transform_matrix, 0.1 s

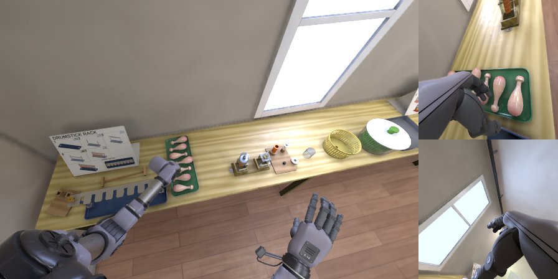R 447 -165 519, 89 -5 -45, 45 0 89, 96, tips 15 -12 123, 26 105 124, 5 106 125, -16 106 122, -40 102 103. L 365 396 127, -36 5 -93, -93 1 36, 51, tips 15 -14 125, 23 -80 126, 5 -80 125, -11 -40 66, -27 -38 59. Base. Camera 218 38 1043, 45 30 -84, 55 -83 0
right matrix: 0.044 0.455 0.890 0.447 0.999 0.005 -0.051 -0.165 -0.028 0.891 -0.454 0.519; gripper: 0.096; thumb: 0.015 -0.012 0.123; index: 0.026 0.105 0.124; middle: 0.005 0.106 0.125; ring: -0.016 0.106 0.122; little: -0.040 0.102 0.103
left matrix: -0.024 -0.935 -0.355 0.365 -0.999 0.006 0.054 0.396 -0.049 0.356 -0.933 0.127; gripper: 0.051; thumb: 0.015 -0.014 0.125; index: 0.023 -0.080 0.126; middle: 0.005 -0.080 0.125; ring: -0.011 -0.040 0.066; little: -0.027 -0.038 0.059
base: 0.000 0.000 0.000

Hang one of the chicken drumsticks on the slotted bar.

right matrix: 0.043 0.455 0.890 0.447 0.999 0.005 -0.051 -0.165 -0.028 0.891 -0.454 0.519
left matrix: 0.276 -0.904 -0.327 0.361 -0.957 -0.291 -0.003 0.384 -0.092 0.314 -0.945 0.109; index: 0.024 -0.080 0.126; ring: -0.011 -0.040 0.065
